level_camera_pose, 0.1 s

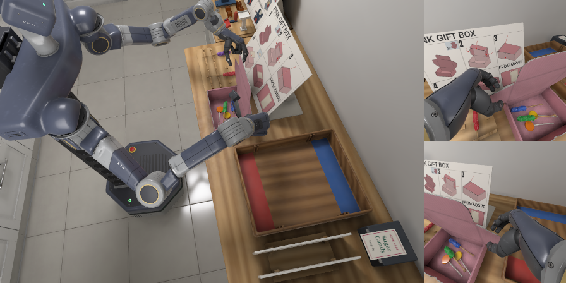R 103 772 496, -15 82 56, 98 5 19, 29, tips 15 25 124, 24 69 125, 7 69 125, -10 40 66, -21 39 60. L 57 771 779, 5 82 -57, -99 -4 -13, 30, tips 15 -24 124, 24 -70 125, 6 -69 125, -10 -40 66, -21 -39 59. Base. Camera 1798, -5 88 47, 100 5 0
R526693374485582556598505519029t500500500i500500500m500500500r500500500l500500500 L514693445505582443401496487030t500500500i500500500m500500500r500500500l500500500 B500500500

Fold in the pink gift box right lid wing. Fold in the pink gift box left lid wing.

R526693374485582556598505519019t500506500i500495500m500496500l501500500 L514693445504582443401496487023t500497500i500504500m500505500
